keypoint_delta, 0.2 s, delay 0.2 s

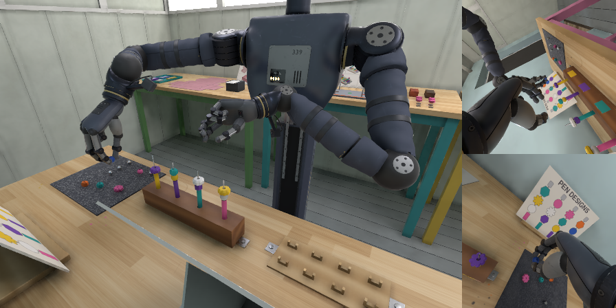R -308 278 545, -1 100 0, -56 -1 -83, 8, tips 15 35 124, 24 58 125, 7 57 125, -9 42 57, -21 41 52. L -52 239 561, -54 26 -80, 83 0 -56, 28, tips 15 -25 124, 24 -69 126, 6 -68 125, -10 -40 66, -21 -39 60. Base. Camera 407, -1 46 89, 100 3 0

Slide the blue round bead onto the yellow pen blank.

R579465487497500495506500507t501511497i499496499m500495498r499500500l500501498 L500500500t500500500i500500500m500500500r500500500l500500500 B500500500
